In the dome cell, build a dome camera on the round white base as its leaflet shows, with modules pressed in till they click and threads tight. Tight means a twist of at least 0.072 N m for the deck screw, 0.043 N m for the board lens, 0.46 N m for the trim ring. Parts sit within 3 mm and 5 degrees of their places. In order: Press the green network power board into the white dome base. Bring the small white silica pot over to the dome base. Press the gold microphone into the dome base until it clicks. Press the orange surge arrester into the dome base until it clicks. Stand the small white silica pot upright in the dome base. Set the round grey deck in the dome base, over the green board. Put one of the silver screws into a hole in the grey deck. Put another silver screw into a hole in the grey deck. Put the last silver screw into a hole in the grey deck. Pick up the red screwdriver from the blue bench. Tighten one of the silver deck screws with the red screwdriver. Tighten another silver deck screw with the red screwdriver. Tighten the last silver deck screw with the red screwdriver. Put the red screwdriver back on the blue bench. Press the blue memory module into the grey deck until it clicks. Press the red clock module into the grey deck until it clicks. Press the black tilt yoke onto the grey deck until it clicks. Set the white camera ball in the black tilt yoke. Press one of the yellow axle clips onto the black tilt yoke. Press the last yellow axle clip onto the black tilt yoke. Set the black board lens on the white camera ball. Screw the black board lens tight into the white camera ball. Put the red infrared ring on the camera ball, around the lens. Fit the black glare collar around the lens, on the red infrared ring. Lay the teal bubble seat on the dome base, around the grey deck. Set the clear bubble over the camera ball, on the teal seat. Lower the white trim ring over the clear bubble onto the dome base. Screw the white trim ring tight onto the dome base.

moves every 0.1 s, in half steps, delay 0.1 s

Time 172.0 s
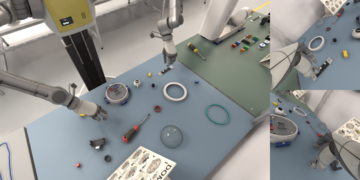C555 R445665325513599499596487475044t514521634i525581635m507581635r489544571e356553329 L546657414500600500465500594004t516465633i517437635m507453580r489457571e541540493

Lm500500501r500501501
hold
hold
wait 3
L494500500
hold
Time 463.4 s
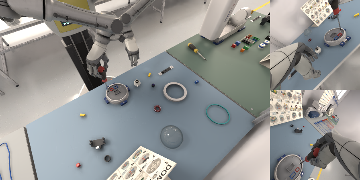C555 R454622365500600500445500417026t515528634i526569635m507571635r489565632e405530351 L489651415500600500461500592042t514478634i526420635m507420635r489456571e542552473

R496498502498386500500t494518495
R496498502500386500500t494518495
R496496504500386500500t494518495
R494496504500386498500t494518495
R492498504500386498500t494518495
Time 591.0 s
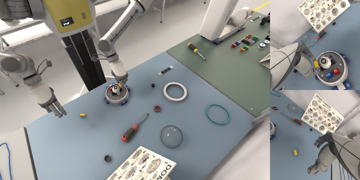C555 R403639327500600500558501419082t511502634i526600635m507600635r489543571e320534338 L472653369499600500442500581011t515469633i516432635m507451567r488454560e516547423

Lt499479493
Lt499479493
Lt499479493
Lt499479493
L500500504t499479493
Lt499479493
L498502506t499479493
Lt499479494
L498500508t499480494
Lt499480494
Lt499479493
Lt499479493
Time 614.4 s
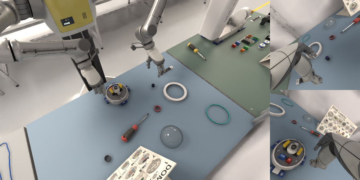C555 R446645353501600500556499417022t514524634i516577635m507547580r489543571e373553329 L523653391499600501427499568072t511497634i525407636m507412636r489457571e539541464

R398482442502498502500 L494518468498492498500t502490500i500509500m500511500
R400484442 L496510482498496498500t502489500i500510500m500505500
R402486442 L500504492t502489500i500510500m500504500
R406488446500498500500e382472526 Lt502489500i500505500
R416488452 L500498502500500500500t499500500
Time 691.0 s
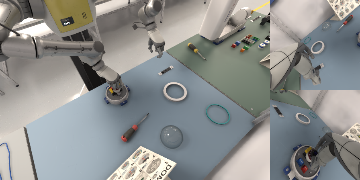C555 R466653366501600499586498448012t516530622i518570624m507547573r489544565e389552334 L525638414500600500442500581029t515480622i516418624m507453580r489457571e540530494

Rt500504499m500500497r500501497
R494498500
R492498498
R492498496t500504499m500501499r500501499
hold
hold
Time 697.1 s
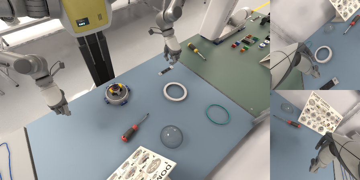C555 R416639323500600500548500412023t515523622i517578624m507547580r489543571e332536344 L547638395500600500452500588007t517466622i518433624m507453580r489457572e567530475

B542549464
B539546466
B534541470
B528534475
B521526482
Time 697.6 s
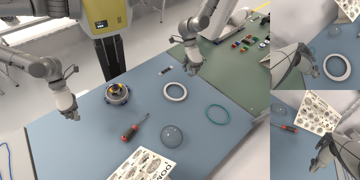C555 R429639317499600500537501407023t515523622i517578624m507547580r489543571e347536348 L568639373500600500463500593007t517466622i518433624m507453580r489457572e598530449

B513516489
hold
hold
hold
hold
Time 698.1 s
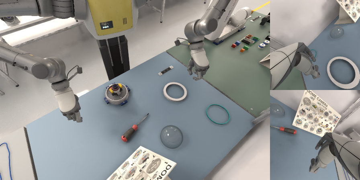C555 R431638316500600500534500406023t515523622i517578624m507547580r489543571e352536349 L571638368500600500466500594007t517466622i518433624m507453580r489457572e607530441

hold
hold
hold
hold
hold
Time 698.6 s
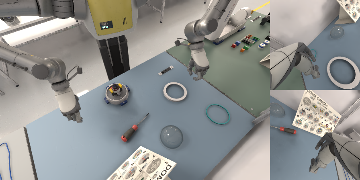C555 R431639316500600500534501406023t515523622i517578624m507547580r489543571e352536349 L572638367500600500465500594007t517466622i518433624m507453580r489457572e607530441

hold
L504500500
L522508490502494500500
L544516476504490502500
L560524458506484504500
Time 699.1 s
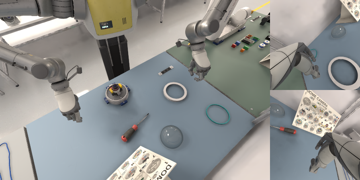C555 R431638316500600500534500406023t515523622i517578624m507547580r489543571e352536349 L574639366500600501463499593007t517466622i518433624m507453580r489457572e607531441

L568530442508478504500
L574534434510476504500e494528446
L578536430510476506500e494538444
L582536430508474506500
L582536430508474506500
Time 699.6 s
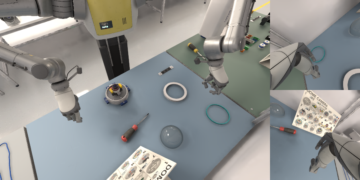C555 R431639316500600500534500406023t515523622i517578624m507547580r489543571e352536349 L593648350494599510446488583007t517466622i518433624m507453580r489457572e605536429

L580536432506474506500
L576534434506474506500
L568532442506478506500
L558526448504482504500
L548522460502484504500
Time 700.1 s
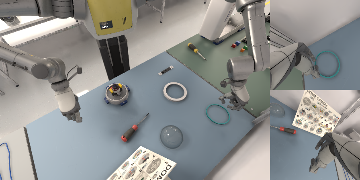C555 R431639316500600500534500406023t515523622i517578624m507547580r489543571e352536349 L613658332484598516430478568007t517466622i518433624m507453580r489457572e602551415

L536516470500488502500
L524510482500492500500
L512504490500496500500
L504502498
hold
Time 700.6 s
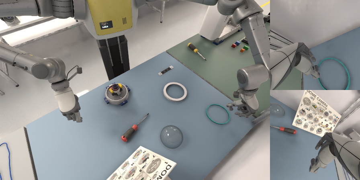C555 R431639316500600500534500406023t515523622i517578624m507547580r489543571e352536349 L620661326481597516425475562007t517466622i518433624m507453580r489457572e600562409

hold
hold
hold
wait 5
L490512482500498500500
L484530466
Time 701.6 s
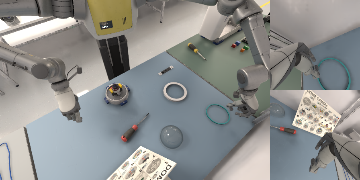C555 R431639316500600500534500406023t515523622i517578624m507547580r489543571e352536349 L620662326481597516425476562007t517466622i518433624m507453580r489457572e600562409

L482544468
L488546480
L494540492
L498526500
L498512502
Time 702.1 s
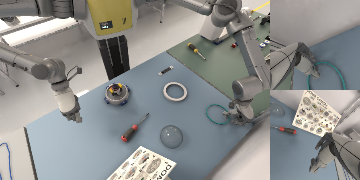C555 R431639316500600500534500406023t515523622i517578624m507547580r489543571e352536349 L617672319481597516425475561007t517466622i518433624m507453580r489457572e594572402

L498504504
Li500498501
L498504504500500500500
Li499498502
hold
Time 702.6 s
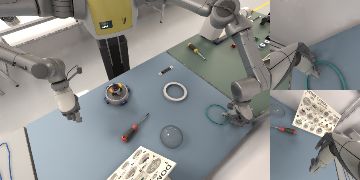C555 R431639316500600500534500406023t515523622i517578624m507547580r489543571e352536349 L617673319481597515425476561006t517466622i519435622m507453580r489457572e594573402

Lt500499500i499499502
Lt501496500i500503501
hold
Lt501495500i501504501
Lt501496500i501504501
Lt501496500
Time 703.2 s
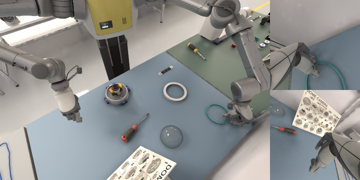C555 R431639316500600500534500406023t515523622i517578624m507547580r489543571e352536349 L617673319481597515425476561000t518462622i519438623m507453580r489457572e594573402

L498502504t501496500i500504500
Lt501496500i500504500
Lt500499500
Lt500498499i500501499m500500499r500500499
Lt500495498i500503498m500500497r500500497
Lt500495498m500500496
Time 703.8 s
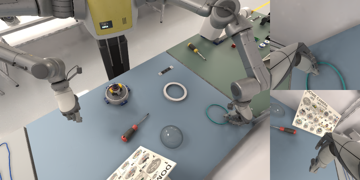C555 R431639316500600500534500406023t515523622i517578624m507547580r489543571e352536349 L617673319481597515425476561000t518458622i520443623m507453580r489457571e594574402

Lr500500497
Lm500500497r500500497
Lt500495499m500500497r500500497
Lt500495499m500500497r500499497
hold
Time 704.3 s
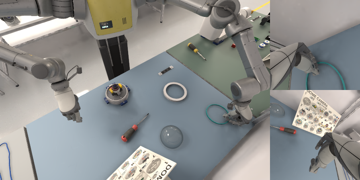C555 R431638316500600500534500406023t515523622i517578624m507547580r489543571e352536349 L617673319481597515425476561000t518457622i519443623m507453575r489456566e594574402

L498496504i501504498m500499498r500499498
L500490504
L500480504
L498460506t500495498i501506498m500500499
L492444512t500494497i501506497m500500498r500499498
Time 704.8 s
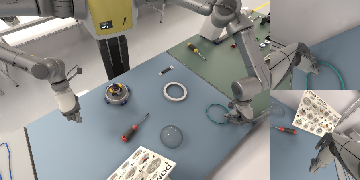C555 R431639316500600500534500406023t515523622i517578624m507547580r489543571e352536349 L617671319481597515425476561000t518457623i520443623m507452572r489455564e594572402

L476442532t501493497i501506497m500500497
L462450554502498502500e518426530
L452462568t501492497m500499498r500499498
L448470574
L446478576504498504500
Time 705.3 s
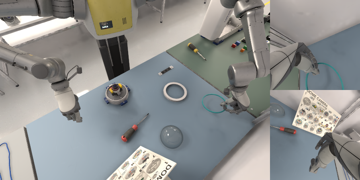C555 R431638316500600500534500406023t515523622i517578624m507547580r489543571e352536349 L609659331481597515424476561000t518457623i520443623m507452569r489454561e599554409

L446482578
L444484578504498504500
L444486578
L446486576504498504500e514486538
L450488572e514492538
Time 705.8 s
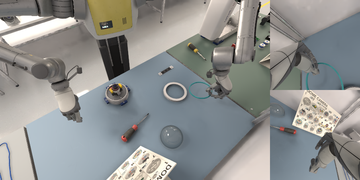C555 R431639316500600500534500406023t515523622i517578624m507547580r489543571e352536349 L595654350479596515424474559000t518457623i520443623m507451568r489453560e603541420

L458490562
L466492550504500502500
L476494534
L484496520
L492498510
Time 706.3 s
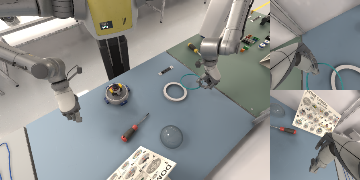C555 R431638316500600500534500406023t515523622i517578624m507547580r489543571e352536349 L586652363477596517424472558000t518457623i520443623m507451568r489453560e605538428

L496498506
hold
hold
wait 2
L500500502
hold
